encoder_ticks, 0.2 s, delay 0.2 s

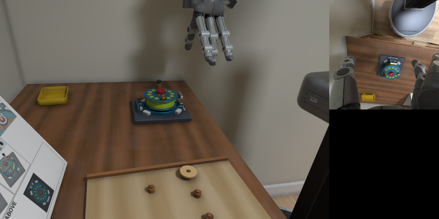R joints 83 8 29 120 -22 62 -157, 295 -354 976, 0 0 -100, 3 100 0, 152, tips 0 -92 176, 30 124 157, 0 90 178, -30 124 157. Torso joints 697. Base. Camera 639 310 1143, -30 -84 -46, -95 32 5
2993,2145,2373,3414,1802,2748,267,152,0,-92,176,30,124,157,0,90,178,-30,124,157,697,0,0,2048

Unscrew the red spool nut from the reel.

2917,2155,2323,3407,1807,2741,738,125,0,-75,176,30,125,157,0,70,178,-30,125,157,697,0,0,2048
